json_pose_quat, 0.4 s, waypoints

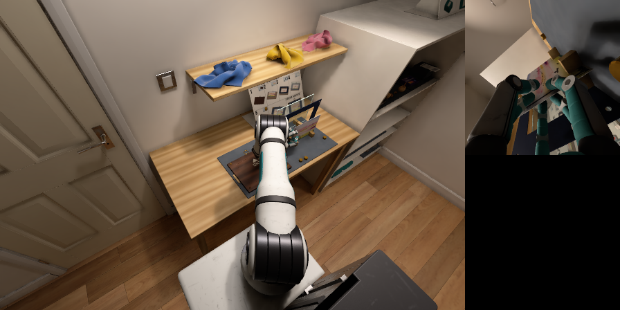R 522 -592 95, 3 -100 -9, 100 3 2, 28, tips 0 -22 146, 21 -7 147, 13 18 147, -13 18 147, -21 -7 147. Base. Head -32 50. Camera 8 143 911, 54 -34 -77, -53 -85 0
{"arm": {"position": [0.522, -0.592, 0.095], "rotation": [0.487, 0.519, 0.526, -0.466], "gripper": 0.028, "thumb": [0.000, -0.022, 0.146], "index": [0.021, -0.007, 0.147], "middle": [0.013, 0.018, 0.147], "ring": [-0.013, 0.018, 0.147], "little": [-0.021, -0.007, 0.147]}, "base": [0.000, 0.000, 0.000], "head": [-0.559, 0.874]}

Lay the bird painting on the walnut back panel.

{"arm": {"position": [0.523, -0.592, 0.096], "rotation": [0.481, 0.525, 0.520, -0.471], "gripper": 0.013, "thumb": [0.000, -0.014, 0.147], "index": [0.014, -0.004, 0.147], "middle": [0.008, 0.012, 0.147], "ring": [-0.008, 0.012, 0.147], "little": [-0.014, -0.004, 0.147]}, "head": [-0.557, 0.875]}
